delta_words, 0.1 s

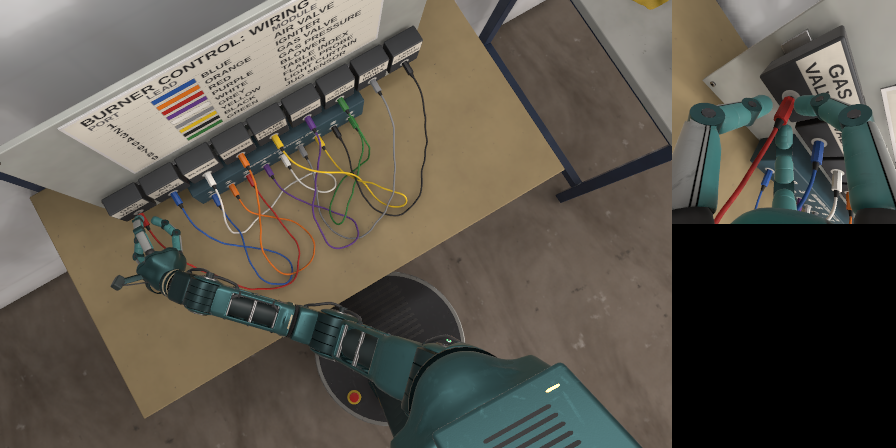R -409 1107 137, -48 33 82, 67 -47 58, 27, tips 0 -22 152, 18 11 152, -19 11 152. Base. Camera 1281, 0 99 13, 100 0 0

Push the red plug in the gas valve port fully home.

R down 2 close 4t500503500i497498500m503498500 B500500500
